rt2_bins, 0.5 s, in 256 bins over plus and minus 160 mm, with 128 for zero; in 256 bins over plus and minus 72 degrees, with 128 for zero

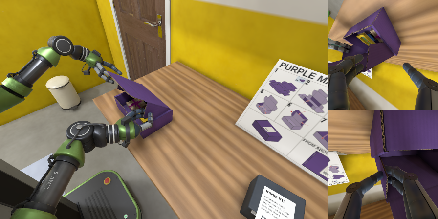R 438 -90 939, 92 30 -27, -31 95 0, 0, tips 0 -7 144, 12 7 147, -12 7 146. L 450 186 975, 47 -64 -61, 62 73 -29, 88, tips 0 53 145, 12 -52 147, -12 -52 146. Base. Camera 247 -448 1371, 42 56 -71, 78 -63 -3

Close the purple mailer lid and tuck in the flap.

0 128 128 128 128 128 128 255 128 128 128 128 127 127 128 128 128 193 95 115 96 158 83 76 128 128 128 128 128 128 128 128 128 128 128 128
